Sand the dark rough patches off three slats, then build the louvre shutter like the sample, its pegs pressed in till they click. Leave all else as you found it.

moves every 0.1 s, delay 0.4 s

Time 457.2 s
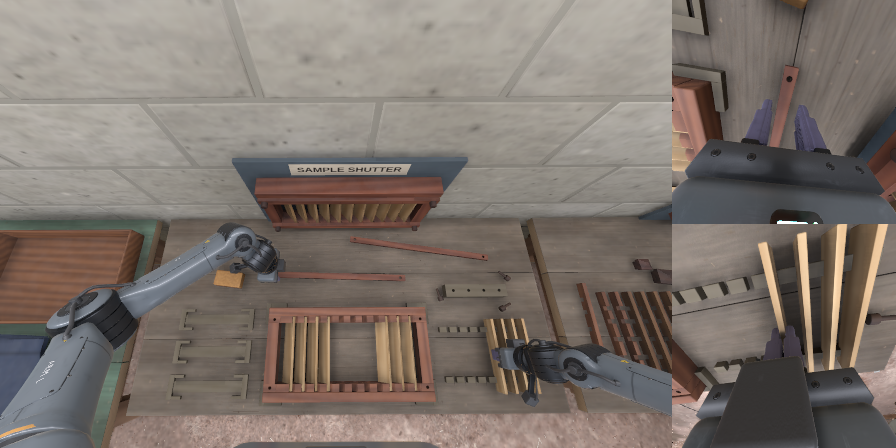C568 R617724234500600500600500499007e640584215 L448722298500600500502500600034e393622257 E500569

R448492501501500510500
R448494501501500509500
R448495501501499509500
R447496501500499510500
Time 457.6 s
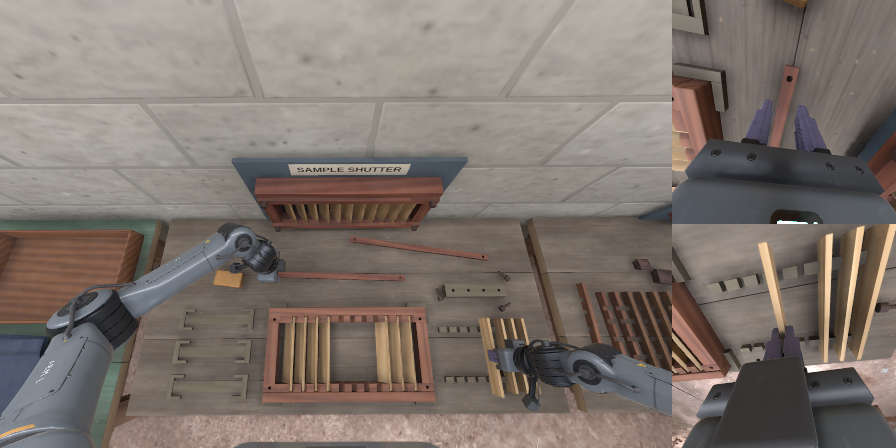C569 R605713235493600500600507499007e641577213 L448722298500600500502500600034e393622257 E500569

R448497502500500510500
R448497502501500510500e493519513
R448497501501500510500e492520513
R448497502501500509500
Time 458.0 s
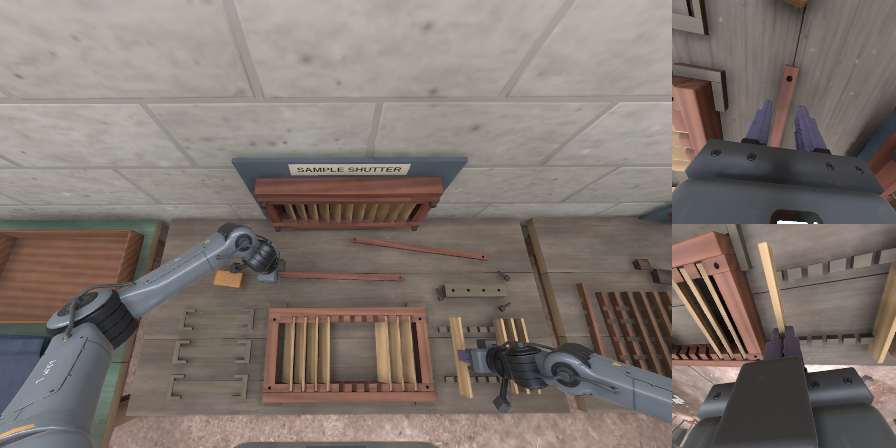C568 R582710235479598502598521500007e640582215 L448722298500600500502500600034e393622257 E500569

R448497500500499509500
R448497501501500510500
R449498501501500510500
R449499501500500509500
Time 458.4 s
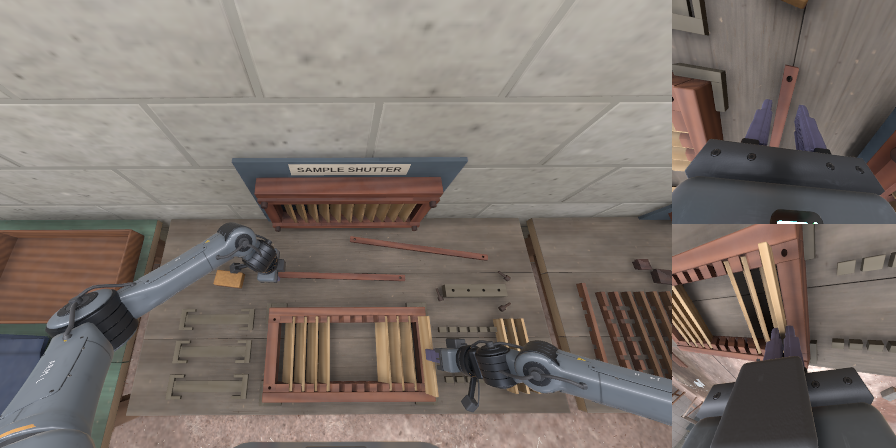C569 R559709237464593503593536500007e637591220 L448722298500600500502500600034e393622257 E500569

R448500502500500509500
R449502501501499510500e478529511
R452505500501499509500e477527510
R457507501501500508500e476526507
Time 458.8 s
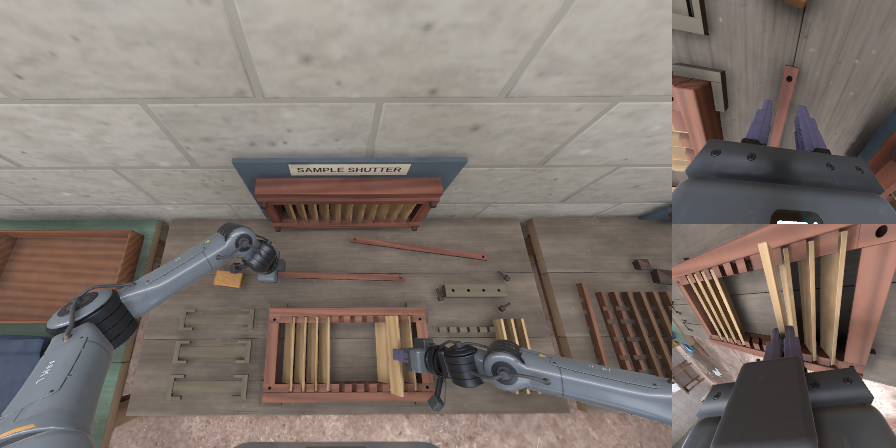C568 R535708237451587504587549501007e631603224 L448723298500600500502500600034e393622257 E500569

R473512500500500505500
R490515500500500502500
R499510497
R501505495
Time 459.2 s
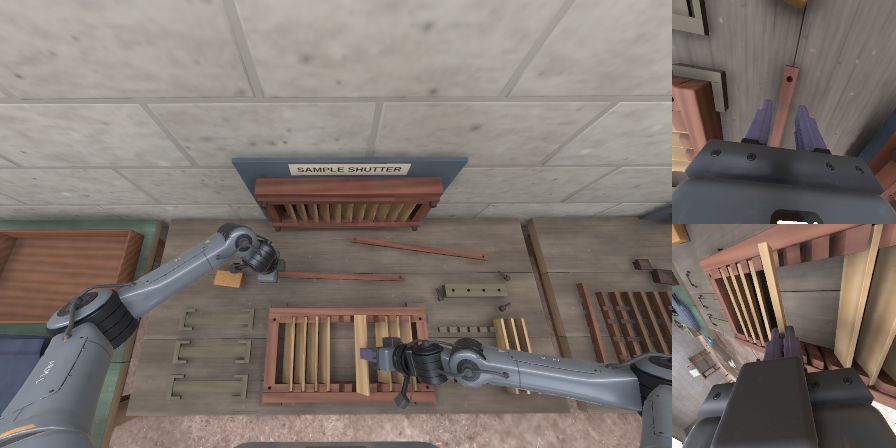C569 R513709238440580504580560503007e621616229 L448722298500600500502500600034e393622257 E500569

R500505496498500500500
R499506500496500500500
R495510501497500500500
R491513501498500500500
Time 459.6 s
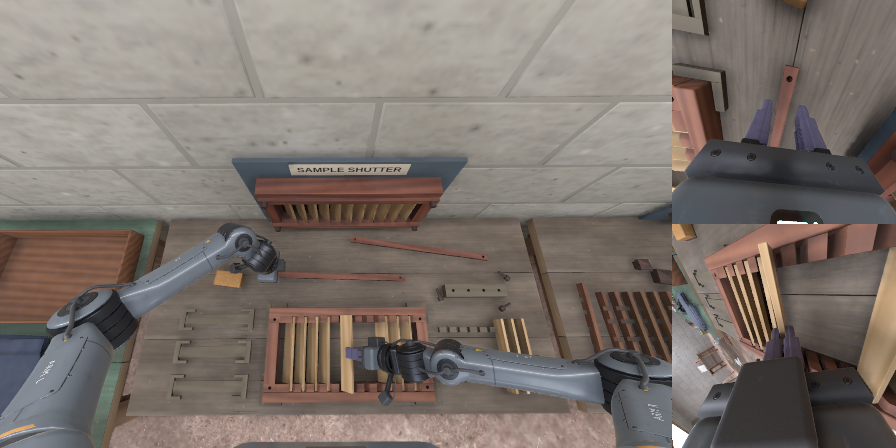C568 R505714238436577504577564503007e616622230 L448723298500600500502500600034e393622257 E500569

R489514501
R488515501
R488514500
R490512500
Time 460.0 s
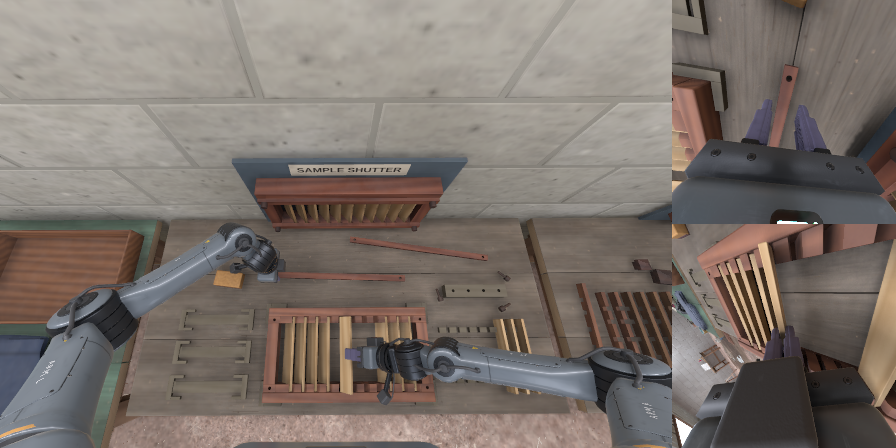C568 R504717237435576502576565500007e614624230 L448723298500600500502500600034e393622257 E500569

R494507501
hold
hold
hold
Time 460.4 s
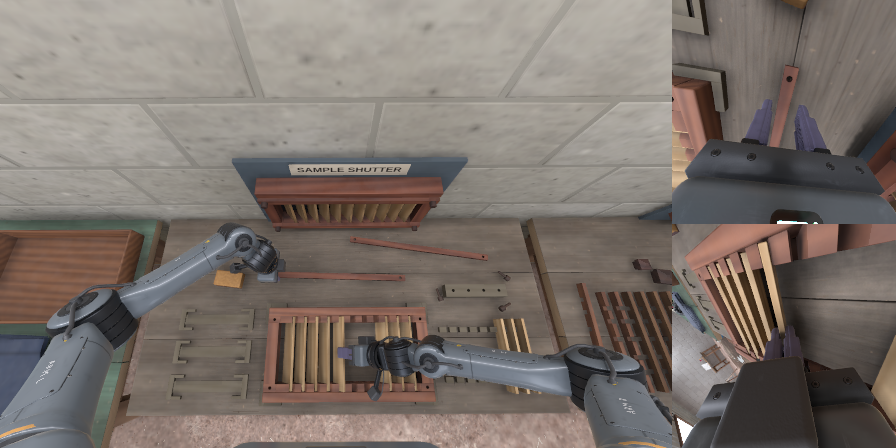C568 R499724238435576501576565499007e608629231 L448723298500600500502500600034e393622257 E500569

R500500500500500500510
R500500500500500500509
hold
hold
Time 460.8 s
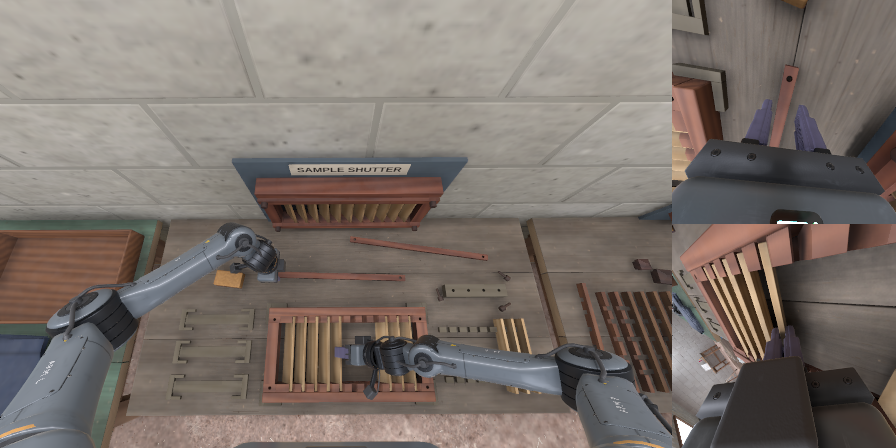C568 R497726238436576501576564499007e606630231 L448723298500600500502500600034e393622257 E500569

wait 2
R501499499
R508491499
R518484500500500499504
R533484500500500496500e526478500
R544486498500500494507e530473498
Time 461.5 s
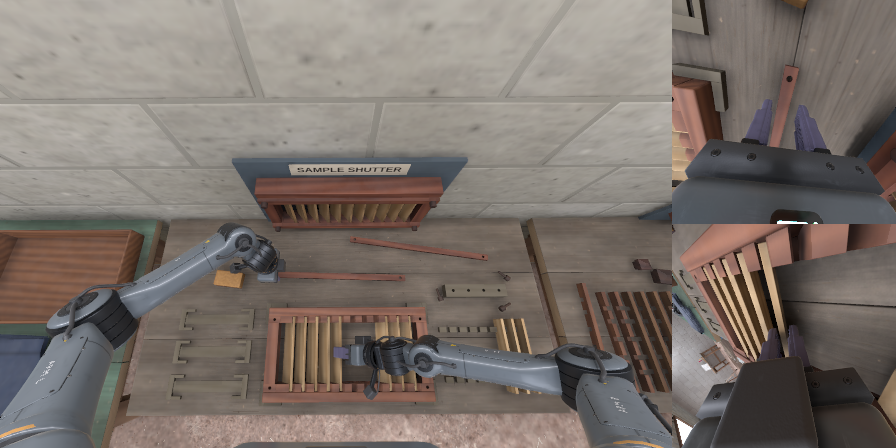C569 R497726238436576501576564499016e606630231 L448723298500600500502500600034e393622257 E500569

R550489497500500492500e530470494
R552491496500500491500e528470492
R553493497500500492500
R554495497500500492500
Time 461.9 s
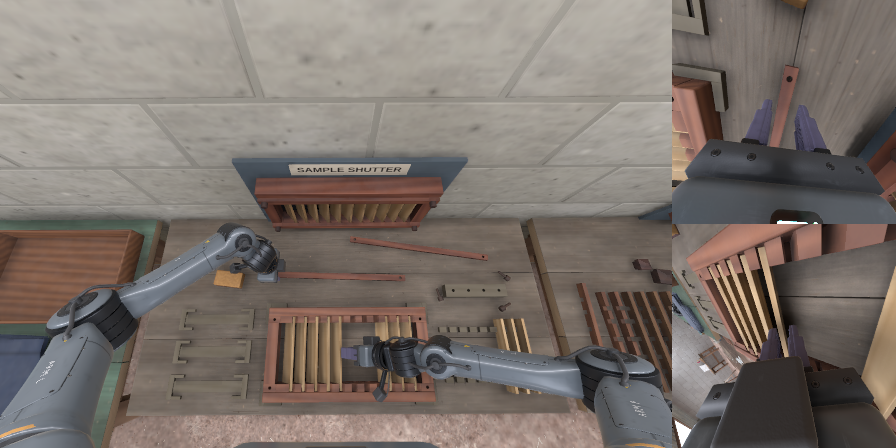C569 R505720237438578501578562499016e613624231 L448723298500600500502500600034e393622257 E500569

R553496497500500491500
R553497496500500491500
R553498497500500491500
R553498497499500491500
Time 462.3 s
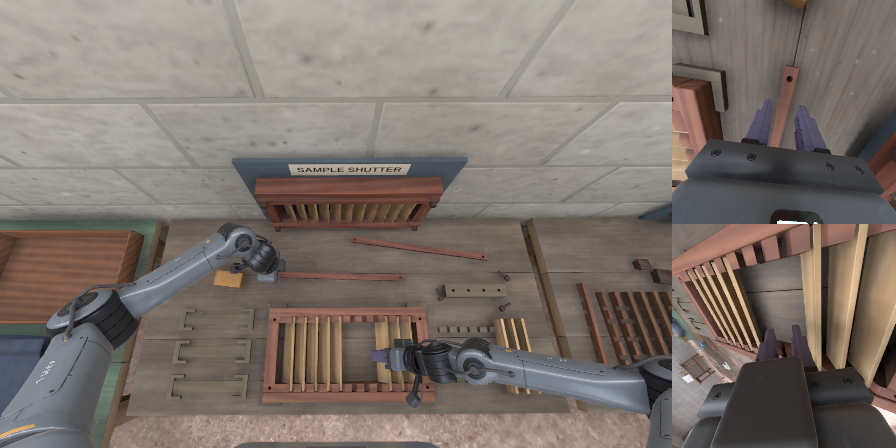C568 R529716236448585501585552499023e626611227 L448723298500600500502500600034e393622257 E500569

R553498497500500491500
R554498497500500491500
R554498496500500491500
R554498497500500491500
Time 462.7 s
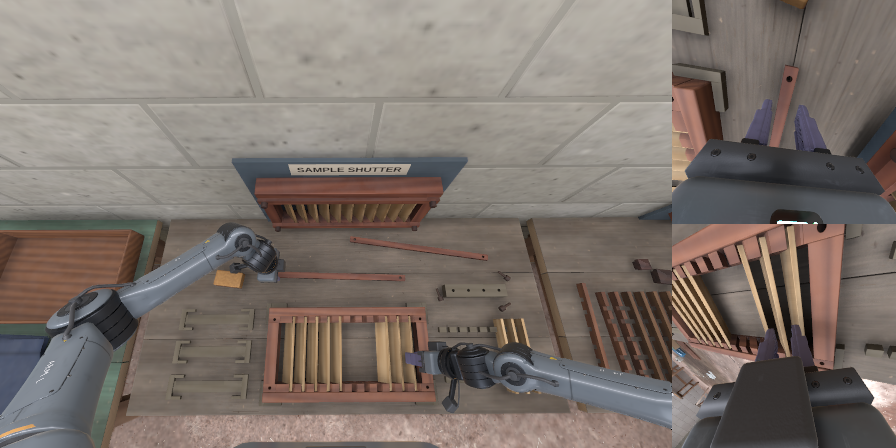C568 R553714234460592501592540499023e634598221 L448722298500600500502500600034e393622257 E500569

R554498497500500491500
R554499497500500491500
R554501496500500491500
R553502496500500491500
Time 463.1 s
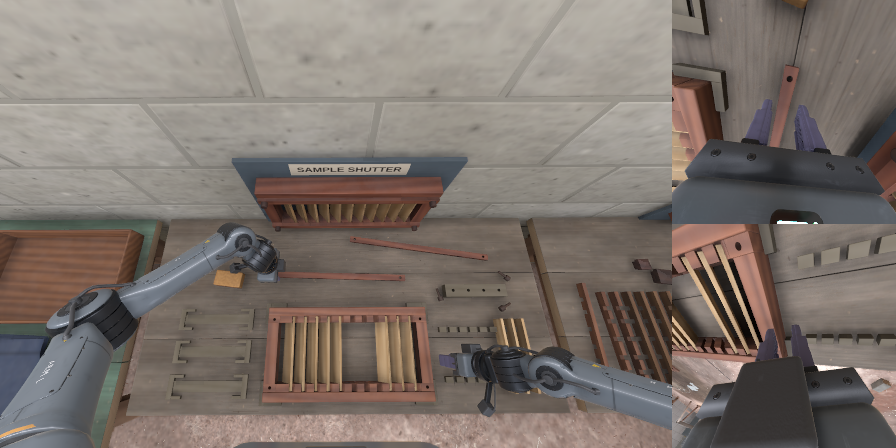C569 R577713232473596500596527499023e639586216 L448722298500600500502500600034e393622257 E500569

R552503497500500492500
R548503498500500492500
R537502498500500493500
R525502499500500496500
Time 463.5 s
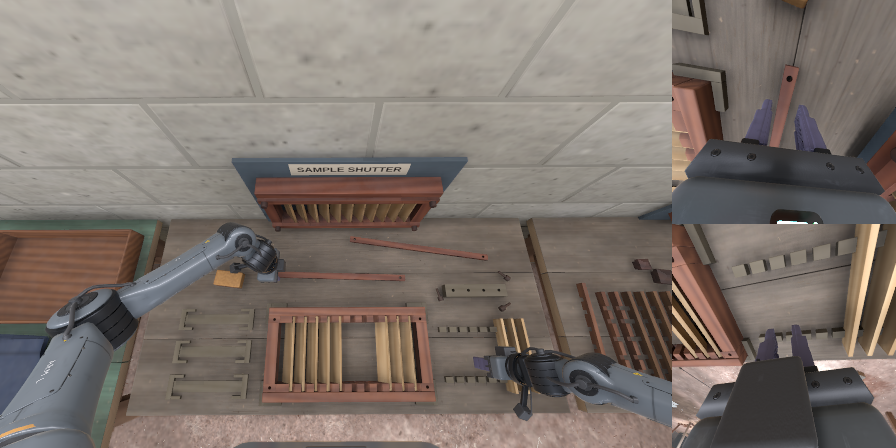C569 R598713231485599500599515499023e641577212 L448722298500600500502500600034e393622257 E500569

R513502499500500498500
hold
hold
hold
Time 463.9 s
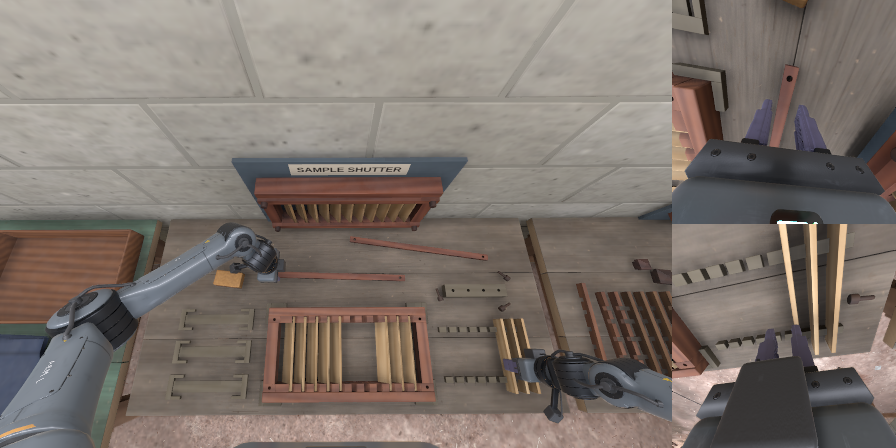C569 R621714229498600500600502499023e642573210 L448722298500600500502500600034e393622257 E500569

hold
R500506507
R499513512
R498518513
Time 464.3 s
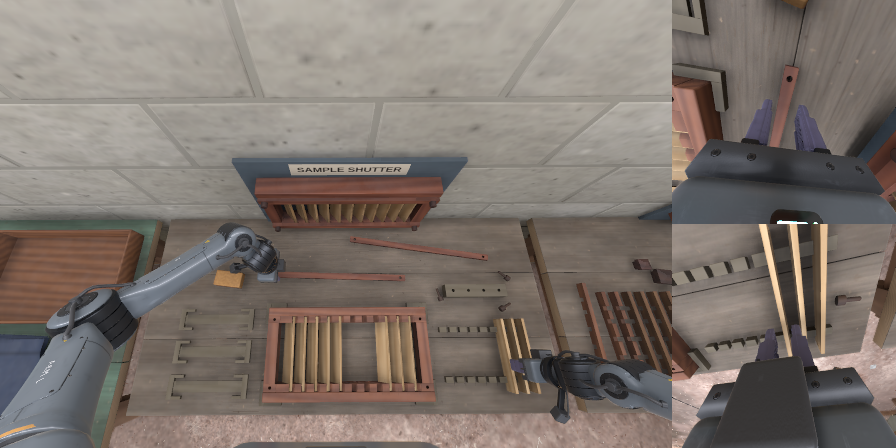C569 R625714228500600500600500499023e642573210 L448722298500600500502500600034e393622257 E500569

R499520510
R500518506e496516510
R500514502
R500507501
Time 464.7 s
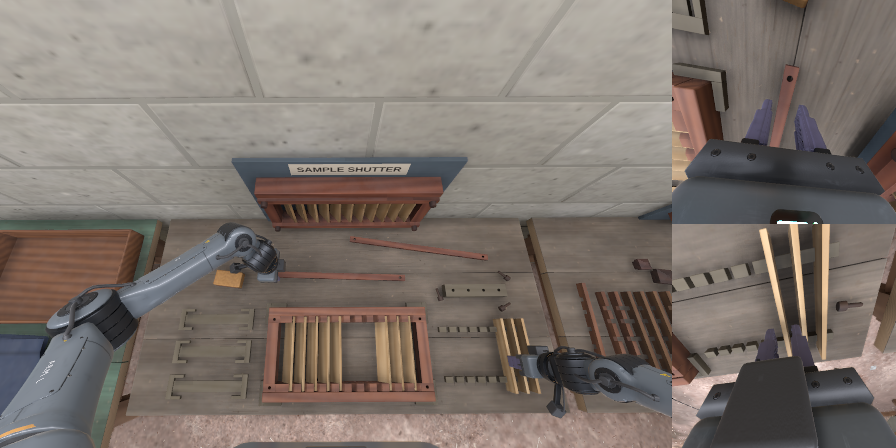C569 R625716231500600500600500499023e641576211 L448723298500600500502500600034e393622257 E500569

hold
R500500500
R500500501500500500477
hold
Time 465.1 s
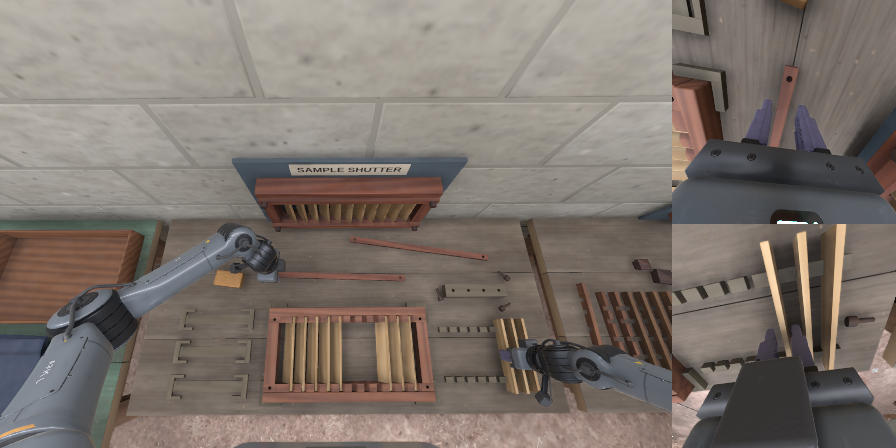C569 R625725234500600500600500499023e640583215 L448723298500600500502500600034e393622257 E500569

hold
hold
hold
hold
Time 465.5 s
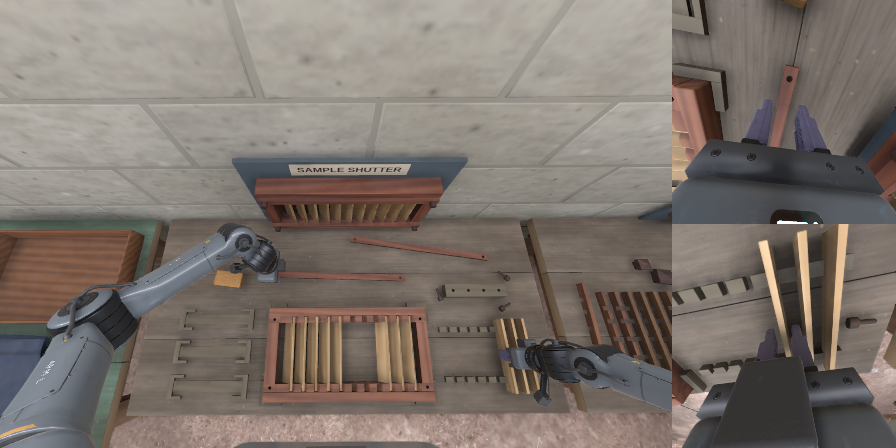C568 R625726234500600500600500499023e640584215 L448723298500600500502500600034e393622257 E500569

hold
hold
R500489500
R498478500
R486473500500500503500
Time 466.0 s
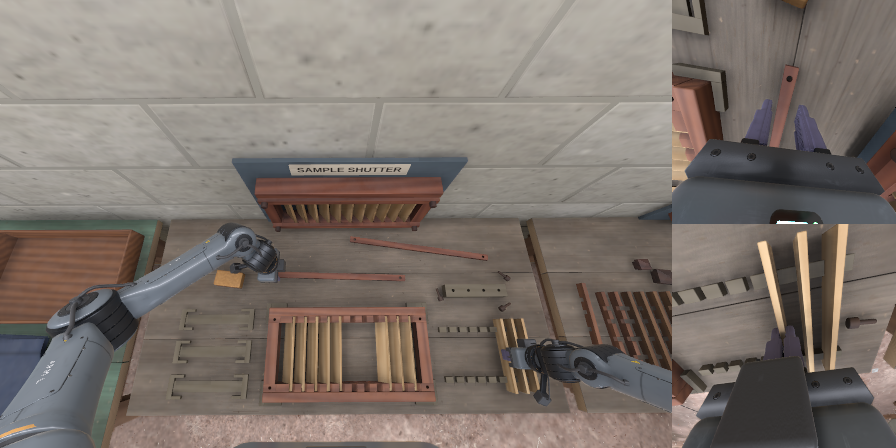C569 R625726234500600500600500499007e640584215 L448723298500600500502500600034e393622257 E500569

R472475501500500506500
R460482501501500507500
R452489501501500509500
R448492501501500509500
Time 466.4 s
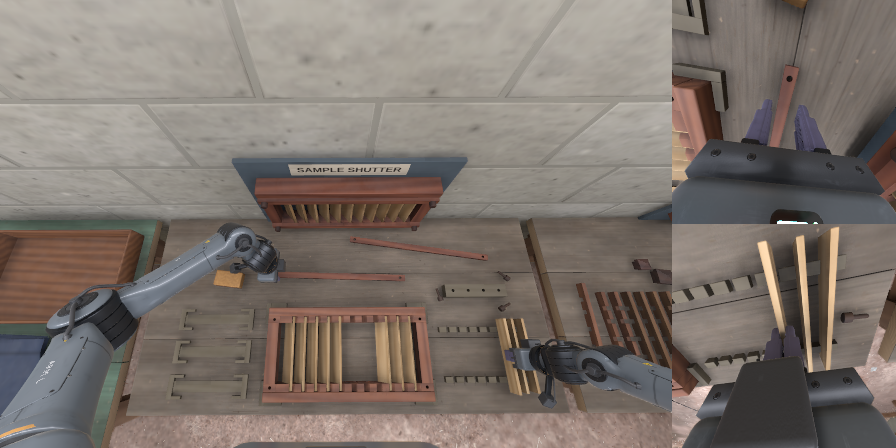C569 R624721234500600500600500499007e641580214 L448723298500600500502500600034e393622257 E500569

R448493501500499509500
R448495501500499510500
R448497501501500510500
R448497501501500510500
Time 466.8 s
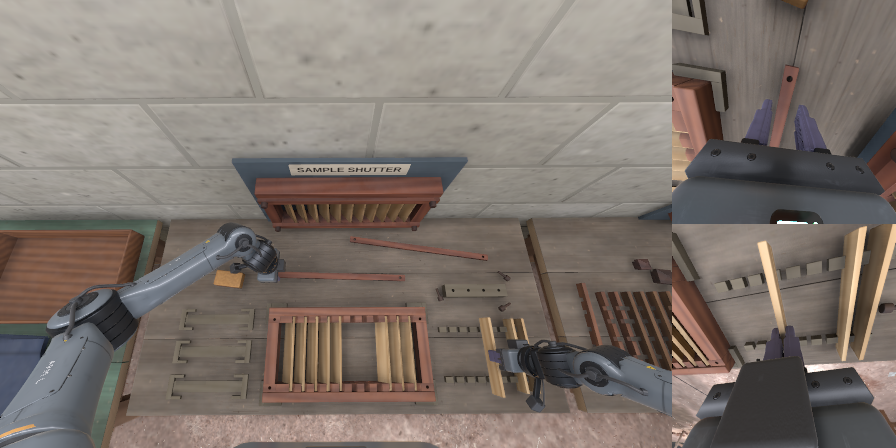C569 R605712235488599501599512499007e641575212 L448723298500600500502500600034e393622257 E500569

R449497502501500510500
R448497502501500510500e494519511
R449497501500499509500
R449496502500499509500
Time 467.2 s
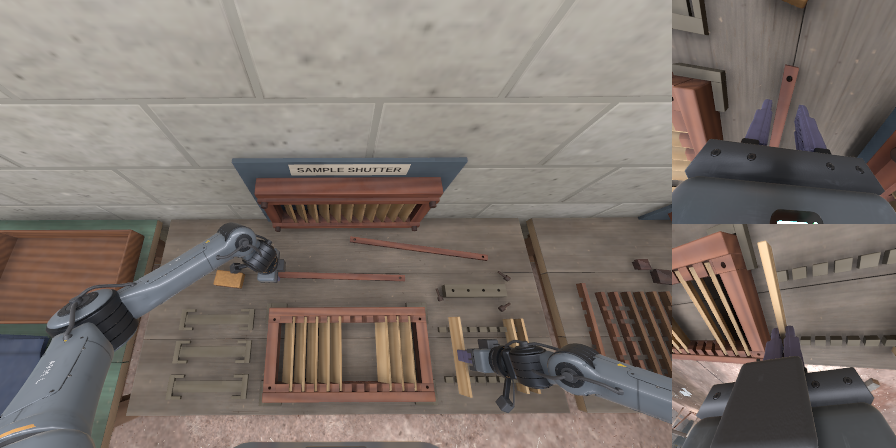C568 R584710236475597502597525500007e640580214 L448723298500600500502500600034e393622257 E500569

R449497501501500510500
R448498501501500510500
R448499501501500510500
R449501502501500509500e484528512
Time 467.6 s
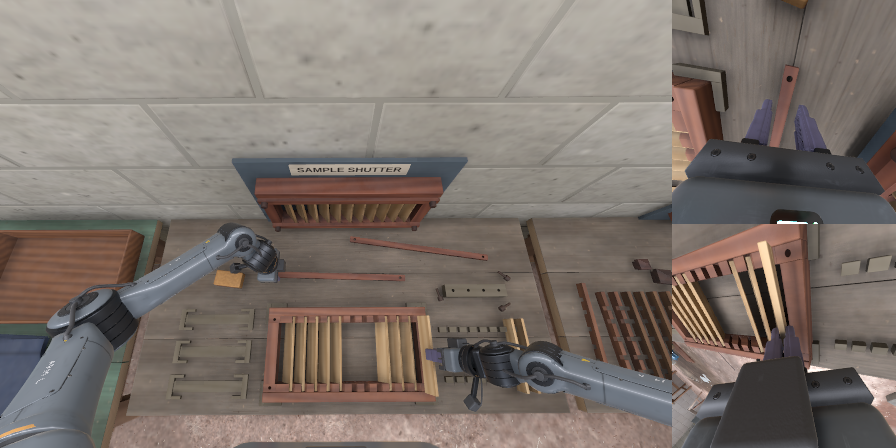C569 R558709237460592503592540501007e638589219 L448723298500600500502500600034e393622257 E500569

R450502501500500509500e481529513
R452504501500500509500e480529510
R458508500501500508500e480528507
R474512500501500505500
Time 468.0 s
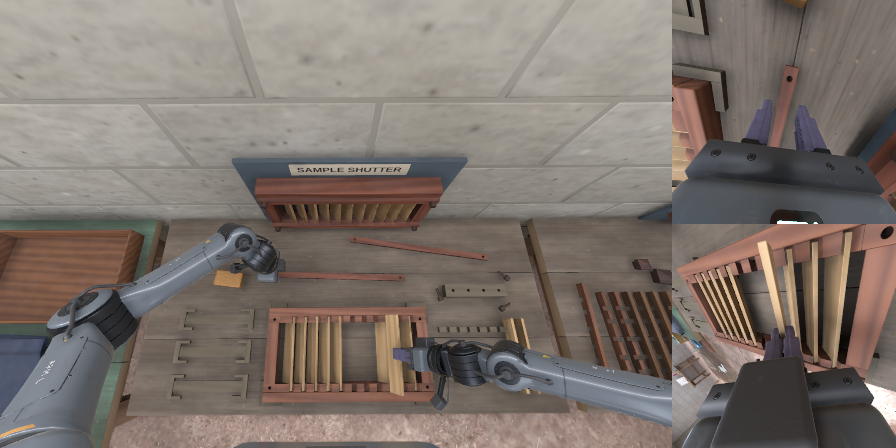C569 R535708238447584504584553502007e633601223 L448723298500600500502500600034e394622257 E500569

R490515500
R499511498500500501500
R500505495
R500504496498500500500
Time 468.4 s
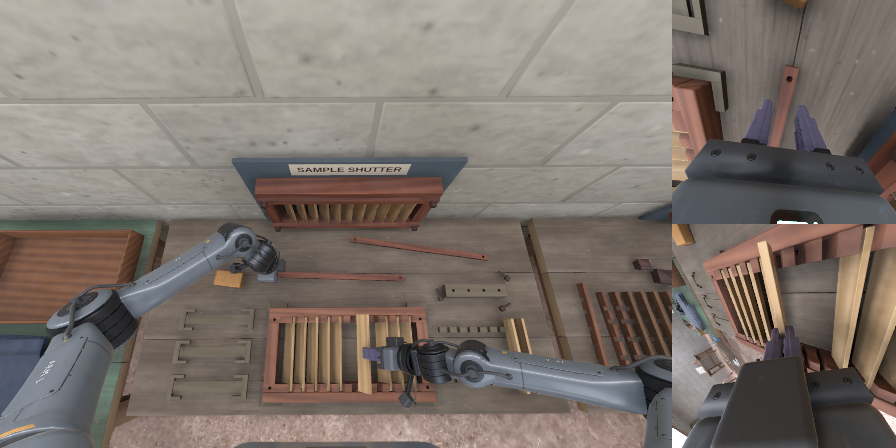C568 R515711238437577505577563502007e624613228 L448722298500600500502500600034e393622257 E500569

R500506499496500499500
R496510502496499500500
R491513502498499500500
R488515501
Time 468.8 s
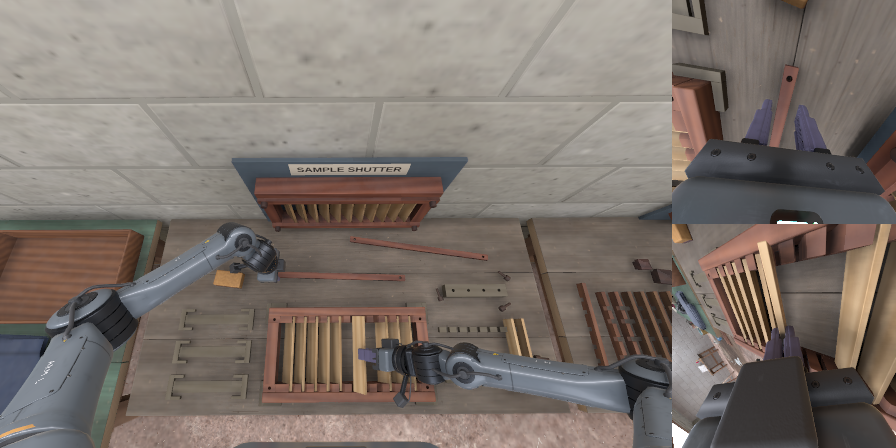C568 R514715237436576505576564502007e621617227 L448722298500600500502500600034e393622257 E500569

R488515500
R489514500
R490512501
R494507501
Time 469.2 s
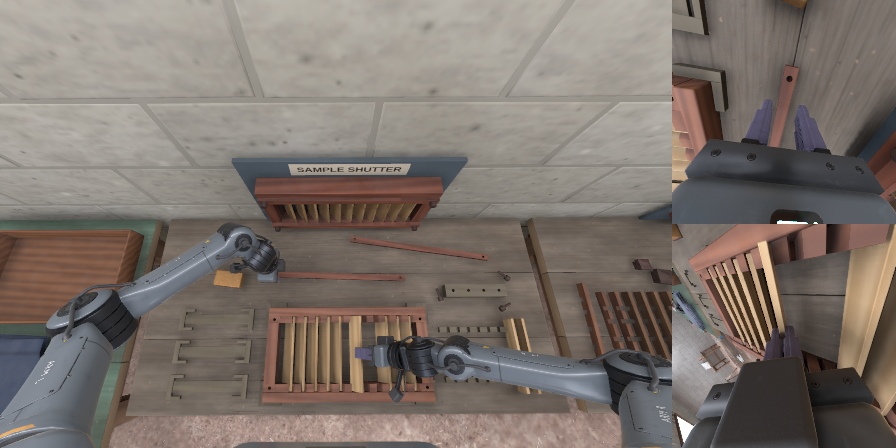C568 R511720238436576501576564500007e618620229 L448722298500600500502500600034e393622257 E500569

hold
hold
hold
R500500500500500500510
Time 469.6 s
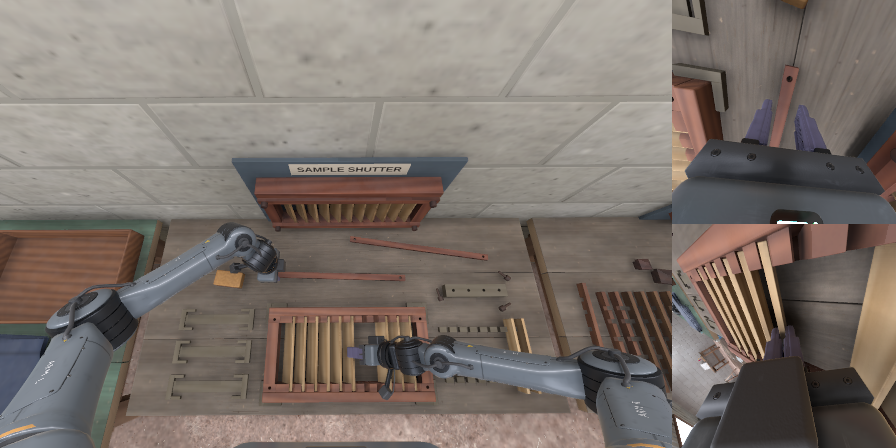C569 R506725238436577500577564500007e612626230 L448722298500600500502500600034e393622257 E500569

R500500500500500500509
hold
hold
R501499500
R508491500
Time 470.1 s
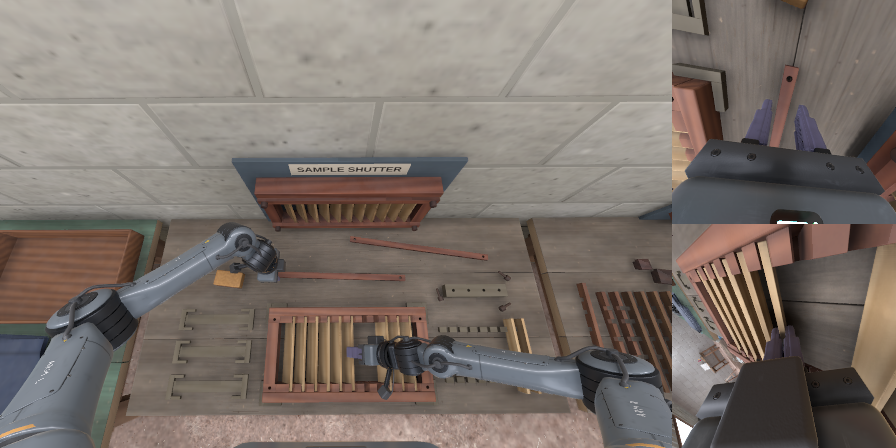C568 R506725238436577501577564499007e611626230 L448722298500600500502500600034e393622257 E500569

R518483500500500499504
R532481499500500496500e524475498
R542481498500500494507e528469496
R548483497500500493500e529466492
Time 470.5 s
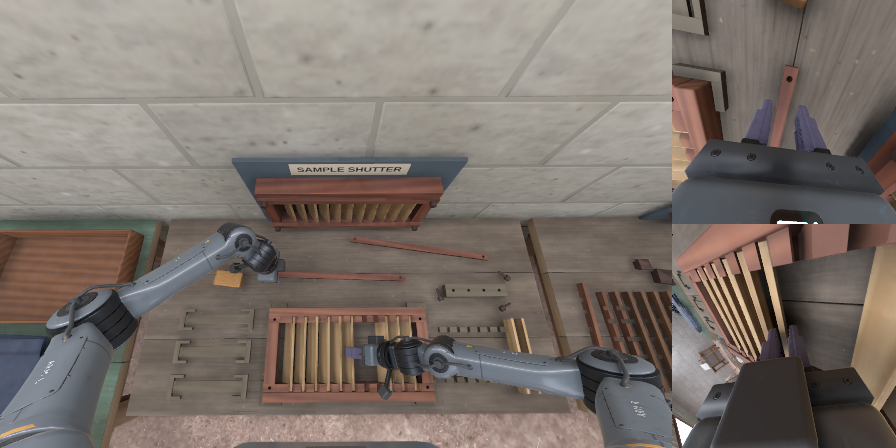C568 R507725238436577501577564500016e612626230 L448722298500600500502500600034e393622257 E500569

R551486496500500492500e527466490
R552489497500500492500
R552491497500500492500
R553493497500500491500
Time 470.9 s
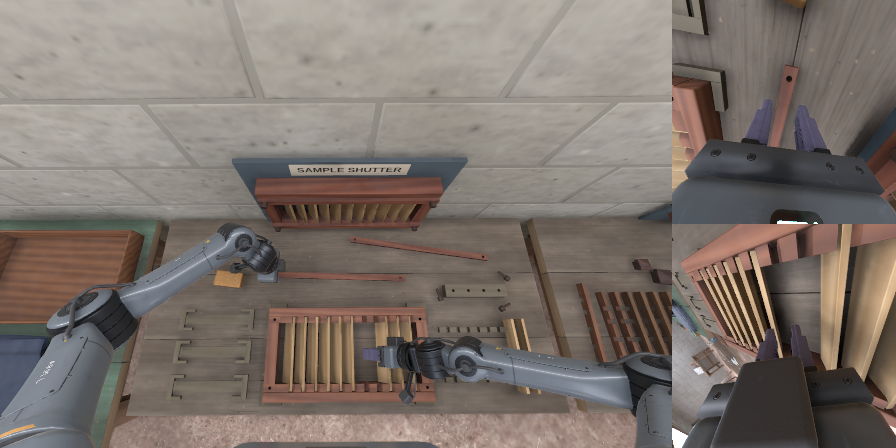C568 R522717237441581501581559499023e622616228 L448723298500600500502500600034e393622257 E500569

R553496496500500491500
R554497497500500491500
R554498497499500491500
R554498497500500491500
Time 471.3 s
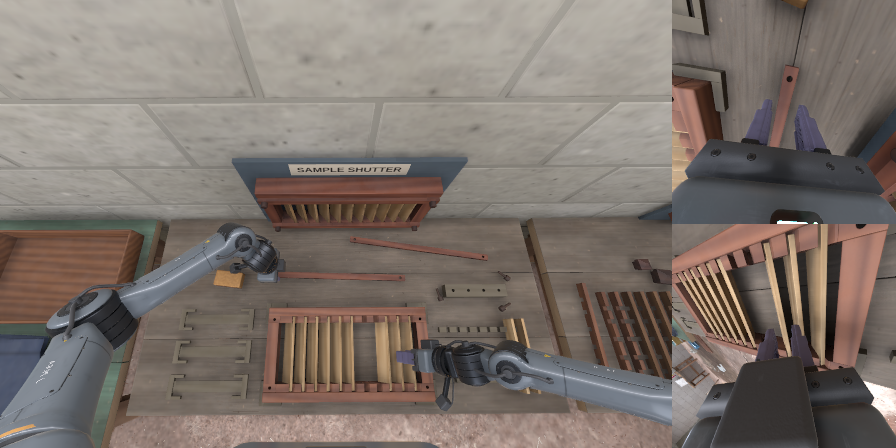C568 R546712235452588501588548499023e633600223 L448723298500600500502500600034e393622257 E500569

R554498497500500491500
R554498496500500491500
R554498497500500491500
R554499496500500491500
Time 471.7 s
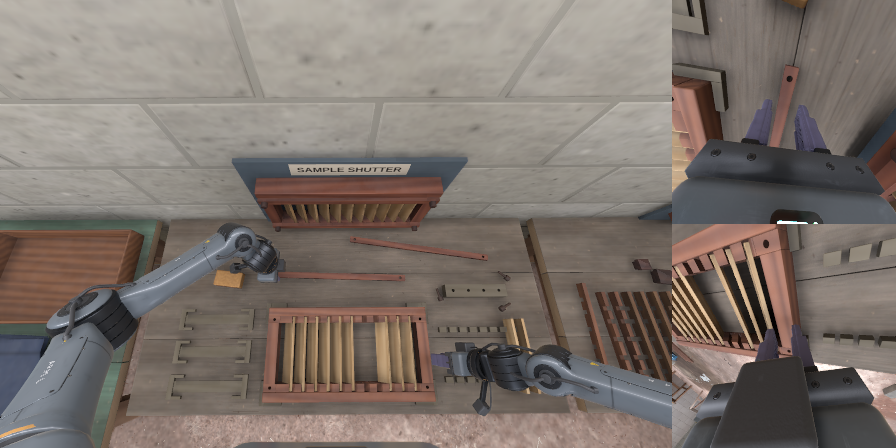C569 R570710233465593500593535499023e639587217 L448723298500600500502500600034e393622257 E500569

R554502496500500491500
R553504497500500491500
R553506498500500491500
R552508497500500491500
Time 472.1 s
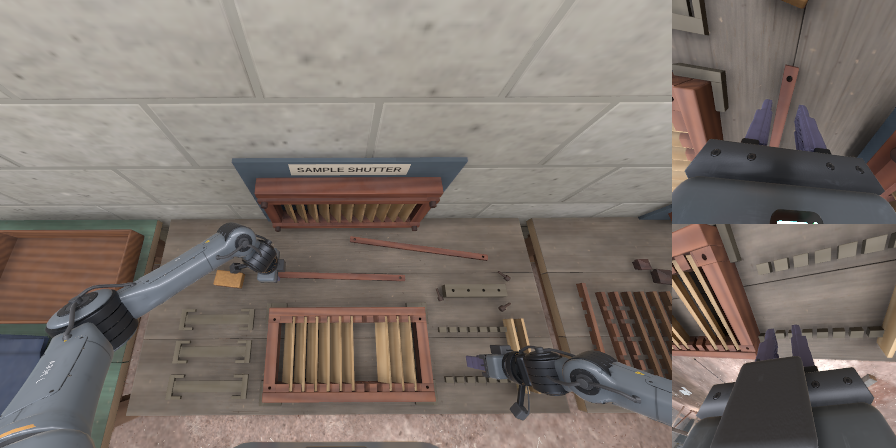C569 R591709232476597500597524499023e641576212 L448723298500600500502500600034e393622257 E500569

R547509497500500492500
R537508497500500494500
R524505499500500495500
R512503500
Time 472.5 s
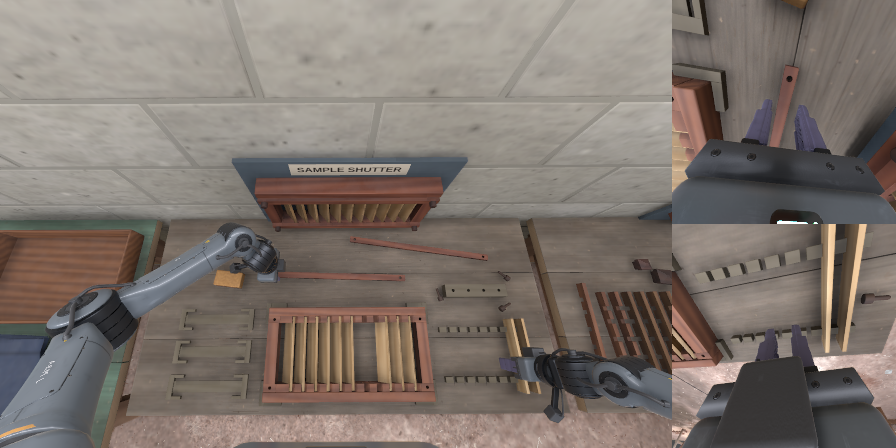C568 R615711230490599500599510499023e642571210 L448723298500600500502500600034e393622257 E500569

hold
hold
hold
hold
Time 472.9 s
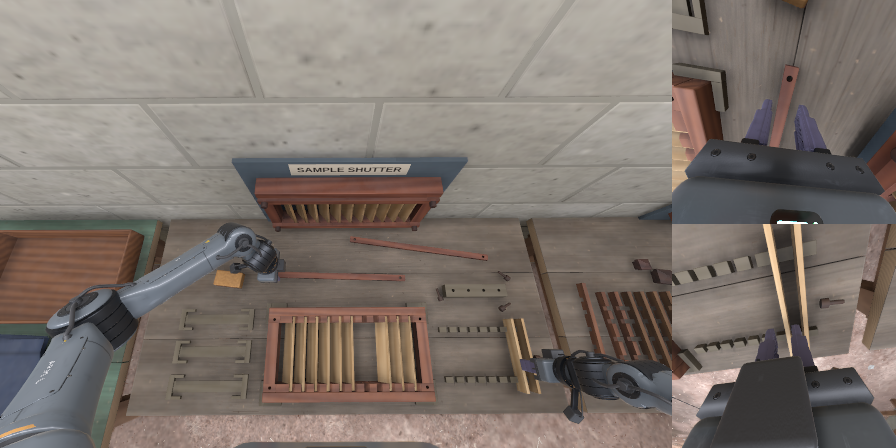C569 R632714228499600500600501499023e642572210 L448723298500600500502500600034e393622257 E500569

R500506506
R500513512
R499518514
R499520511
R500518506
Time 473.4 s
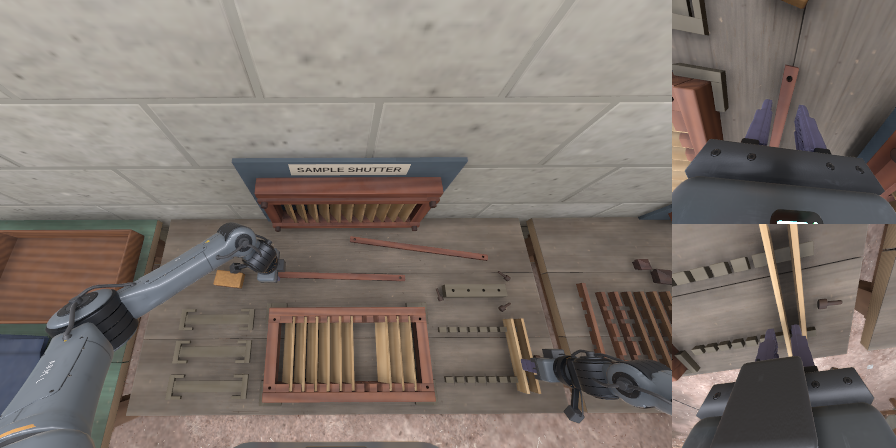C568 R633714229500600500600500499023e642572210 L448723298500600500502500600034e393622257 E500569

R501514502e497512508
R501507500
R500502500
hold
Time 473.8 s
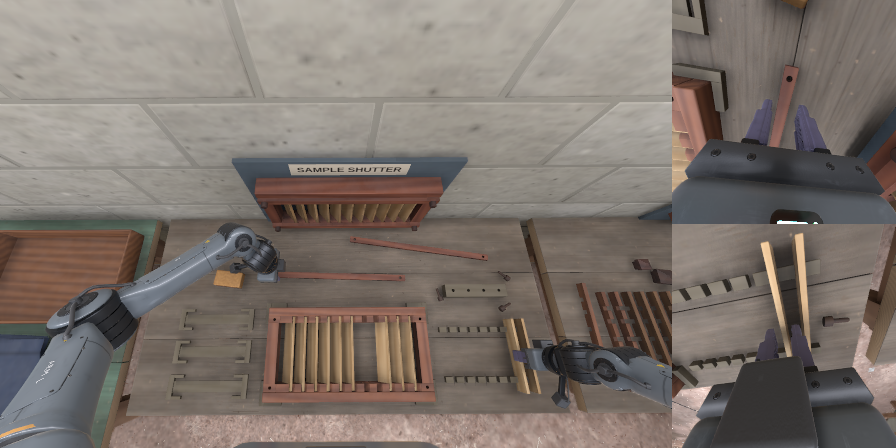C568 R633723234500600500600500499023e641580213 L448723298500600500502500600034e393622257 E500569

R500500499500500500477
hold
hold
hold
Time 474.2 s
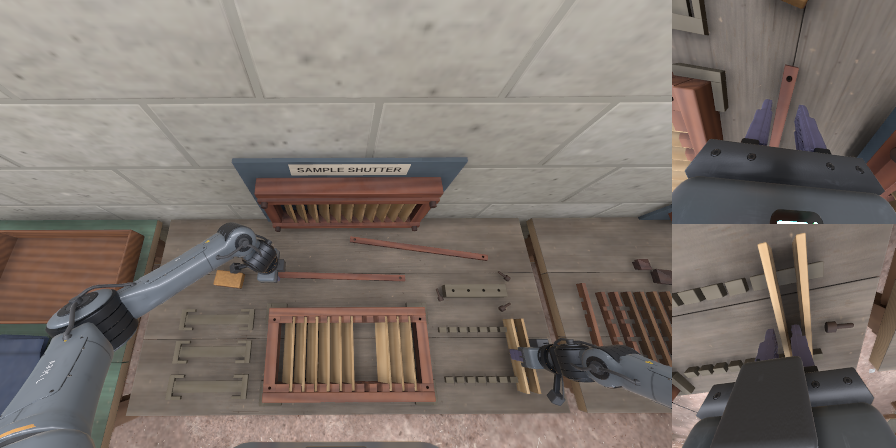C568 R633726234500600500600500499023e640583215 L448723298500600500502500600034e393622257 E500569

hold
hold
hold
hold
hold
